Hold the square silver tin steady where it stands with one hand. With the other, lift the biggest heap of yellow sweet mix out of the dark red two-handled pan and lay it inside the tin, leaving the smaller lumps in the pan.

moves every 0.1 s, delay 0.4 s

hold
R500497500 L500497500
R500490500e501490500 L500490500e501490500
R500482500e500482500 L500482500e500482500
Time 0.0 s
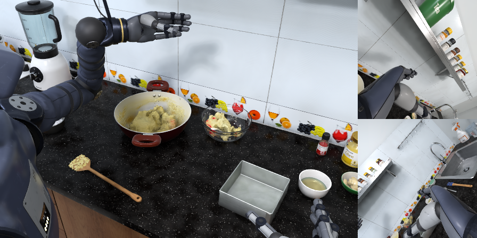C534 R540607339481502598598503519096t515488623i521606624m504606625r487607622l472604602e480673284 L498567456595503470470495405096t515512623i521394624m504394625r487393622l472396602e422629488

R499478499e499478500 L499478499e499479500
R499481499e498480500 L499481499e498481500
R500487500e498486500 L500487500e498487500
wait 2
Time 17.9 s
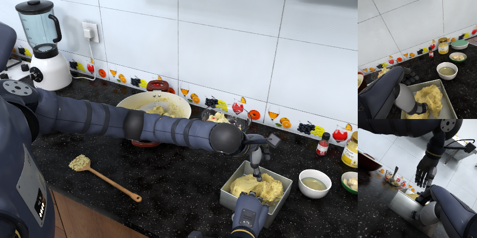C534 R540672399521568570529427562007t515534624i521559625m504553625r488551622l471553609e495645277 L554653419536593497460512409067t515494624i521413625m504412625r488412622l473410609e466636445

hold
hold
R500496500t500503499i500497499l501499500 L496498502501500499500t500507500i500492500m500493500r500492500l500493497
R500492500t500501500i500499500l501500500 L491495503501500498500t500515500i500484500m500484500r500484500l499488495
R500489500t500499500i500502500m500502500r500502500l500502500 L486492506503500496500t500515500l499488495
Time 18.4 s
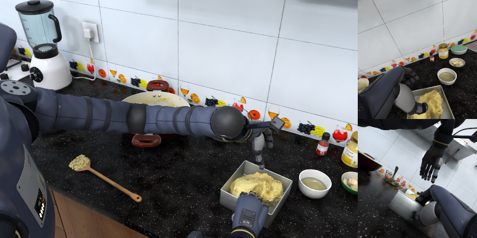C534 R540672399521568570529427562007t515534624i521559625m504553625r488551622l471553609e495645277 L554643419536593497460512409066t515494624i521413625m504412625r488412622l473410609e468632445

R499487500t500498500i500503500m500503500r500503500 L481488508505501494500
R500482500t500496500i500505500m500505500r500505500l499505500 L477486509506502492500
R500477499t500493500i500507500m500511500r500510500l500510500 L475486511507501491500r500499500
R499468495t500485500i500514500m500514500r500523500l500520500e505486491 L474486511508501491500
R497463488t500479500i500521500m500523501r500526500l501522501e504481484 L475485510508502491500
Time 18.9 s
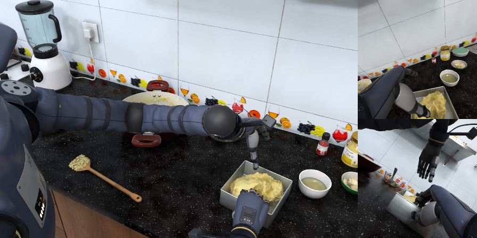C534 R540669399521568570529427562009t515533624i521559625m504554624r488552622l472554609e495645277 L550641421540592500460517410096t515508624i521397625m504398626r488397622l472399604e466633448

R495465476i500518500l501522500e500479474 L476486509507502492500
R493473466m500515500r500512499l501512500 L479488508505501493500
R493479464m500507500r500506500l501505499 L485491506503500495500
R493484468l500503499 L491494504502500498500
R495489477 L496497502
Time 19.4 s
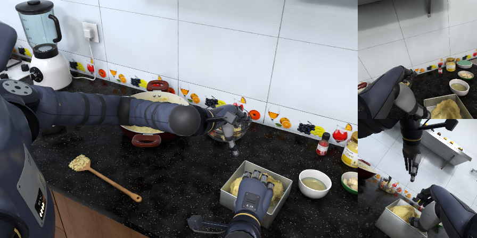C534 R540653395522568570529427562047t515515624i521579626m504575625r488577622l471577610e496639273 L537632427555583510462536415096t515510623i521397625m504396625r488396622l472399604e458634459

R497493486l500502500
R499496494 L500500501500500500500
hold
L500500500
R500500500
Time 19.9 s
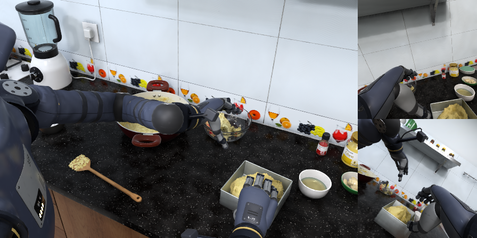C534 R536644379522568570529427561062t515508624i521585625m504585625r488586622l472588609e493628256 L531629429560579514464542417096t515510623i521397625m504396625r488396622l472399604e453634464

hold
hold
hold
hold
hold
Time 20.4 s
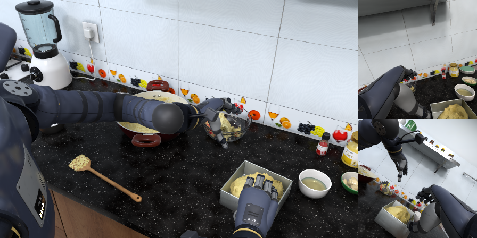C534 R536643378521568570529427562062t515508624i521585625m504585625r488586622l472588609e492626255 L531629430560579514464542417096t515510623i521397625m504396625r488396622l472399604e453634464

hold
hold
hold
hold
hold
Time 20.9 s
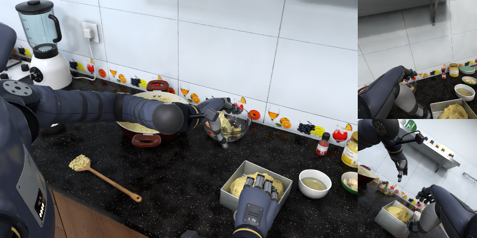C534 R536643378521568570529427562062t515508624i521585625m504585625r488586622l472588609e492626255 L531629430560579514464542417096t515510623i521397625m504396625r488396622l472399604e453634464

done
